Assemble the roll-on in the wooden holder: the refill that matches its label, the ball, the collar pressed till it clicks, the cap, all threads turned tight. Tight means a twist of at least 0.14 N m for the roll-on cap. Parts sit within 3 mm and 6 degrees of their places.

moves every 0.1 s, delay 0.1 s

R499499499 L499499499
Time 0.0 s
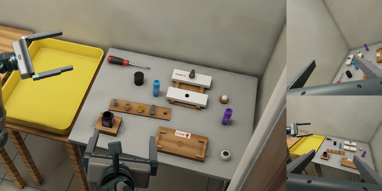C554 R486700365502552585599509492128e507670226 L431735475592507538533538413128e351811430

R499498499 L499498499
R499493499e500494501 L499493500e500494500
R499487500e500486501 L499487500e500488500
R498480500e500479501 L498480500e500480499
R498474500e500475501 L498474499e501476501
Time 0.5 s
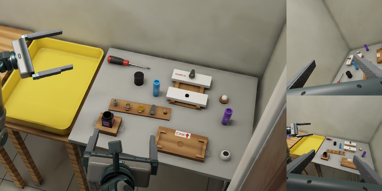C554 R486698365502552585599509492128e507668226 L431733475592507538533538413128e351809430

R498468499e499473501 L498468499e502471505
R499469499e500473501 L499469499e502471504
R499470499e500473501 L499470500e501472503
R499472500e500473501 L499472500e500473501
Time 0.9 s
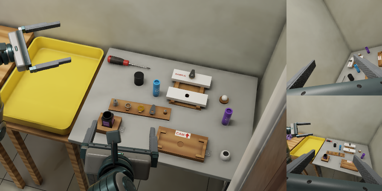C554 R486688365502552585599509492128e507657226 L431722475592507538533538413128e351797432

R499473500e500473501 L499473500e500474499
R499474499e501473501 L499474499e500475498
R499474499e501473501 L499474499e500474498
R499473499e501473501 L499472499e500474499
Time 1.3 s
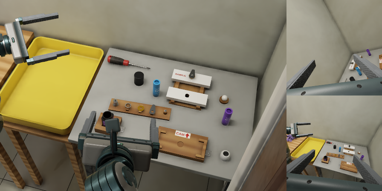C554 R486678365502552585599509492128e507648226 L431713475592507538532538413128e351788431

R499472499e500472501 L499472499e501473500
R498472499e500473501 L499472500e501474500
R498473499e500473501 L499473500e501474499
R498473500e501473501 L498473500e500474499
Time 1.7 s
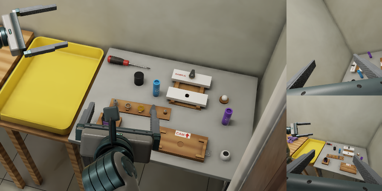C554 R486669365502552585599509492128e507639226 L431704475592507538533538413128e351779432

R499473500e501473501 L498473499e500474499
R499472500e500473501 L498473499e500474500
R499473499e500474501 L499473499e500474500
R499474499e500474501 L499474500e500475499
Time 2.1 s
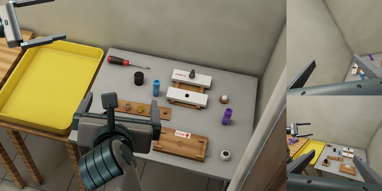C554 R486660365502552585599509492128e507629226 L431695475592507538532538413128e351770432

R498478499e502475501 L499478500e499477495
R498484499e502479501 L499484499e499483493
R498491499 L499491499
hold
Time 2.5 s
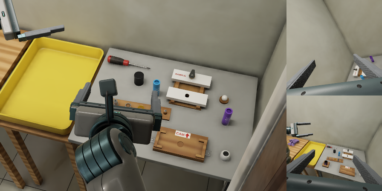C554 R486653365502552585599509492128e507623226 L431688475592507538532538413128e351764430

hold
R499498500
hold
hold
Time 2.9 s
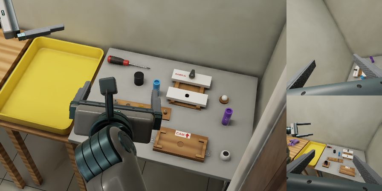C554 R486653365502552585599509492128e507622226 L431688475592507538532538413128e351763430

hold
B502500494
B506500482
B511499466
B515499453
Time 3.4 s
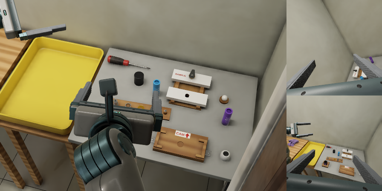C554 R487653363504552585599509490128e506622224 L434687474593507536531538413128e354763431

B518499442
B521498433
B523498426
B524498423
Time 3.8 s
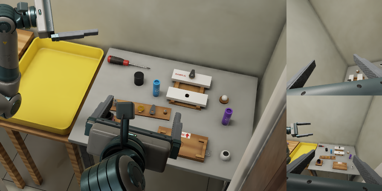C554 R502653348520553583595509471128e491622205 L470688467598507518514538408128e387763440

B524498423
B523497426
B521498431
B518498440
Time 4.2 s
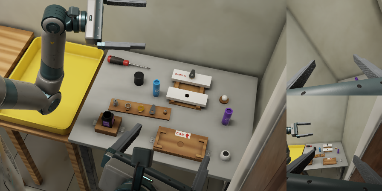C554 R512653330535552577588509454128e477622193 L504688453600507499496538408128e413763442

B515499451
B511499465
B507500479
hold
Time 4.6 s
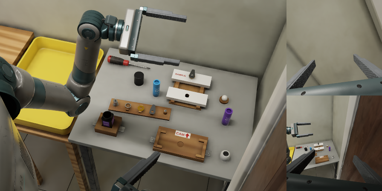C554 R518653314546552572580509441128e463622185 L528688437598507484483538409128e436763441

hold
hold
hold
hold
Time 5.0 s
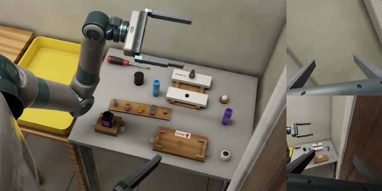C554 R518653313547552571580509440128e462622184 L530687436598507483481538409128e438763440

hold
L504509502499499501496
L510520504498498503489
L517536506497497505500
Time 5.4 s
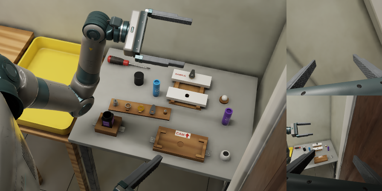C554 R519653313547552571579509440128e462622184 L530688436598507483481538409124e438763440

L523546508496496506493
L527554509495495507500
L528556510494495507493e494516469
L528557510494495508500e496514469
